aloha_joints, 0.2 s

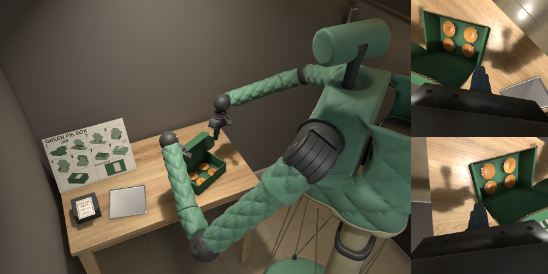R joints 47 49 -69 111 65 -74 66, 673 -172 185, 4 24 -97, 16 96 25, 0. L joints 29 25 -37 102 50 -101 35, 716 99 184, -4 -24 -97, 15 96 -24, 0. Torso joints 931. Base. Camera -87 1062 1466, 42 -62 -66, -85 -53 -3
[0.500, 0.434, -0.642, 1.787, 0.871, -1.761, 0.612, 0.00, 0.824, 0.849, -1.204, 1.940, 1.139, -1.298, 1.159, 0.00, 0.931, 0.000, 0.000, 0.000]

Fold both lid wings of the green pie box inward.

[0.507, 0.433, -0.589, 1.731, 0.903, -1.726, 0.611, 0.00, 0.818, 0.882, -1.177, 1.901, 1.182, -1.237, 1.149, 0.00, 0.931, 0.000, 0.000, 0.000]
